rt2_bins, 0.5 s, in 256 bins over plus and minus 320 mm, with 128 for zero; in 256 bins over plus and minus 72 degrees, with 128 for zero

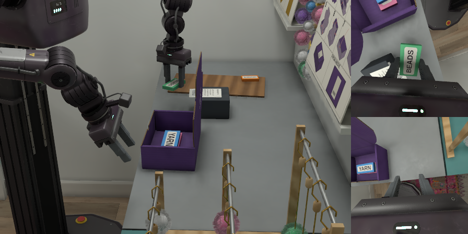R 443 -203 161, 32 37 -87, 33 -91 -26, 45. L 325 293 136, 0 0 -100, -99 10 0, 44. Base. Camera 1031 -1080 767, -41 80 -44, 89 45 -2

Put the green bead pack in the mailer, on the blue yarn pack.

0 128 128 128 128 128 128 152 151 74 125 128 128 159 167 128 128 128
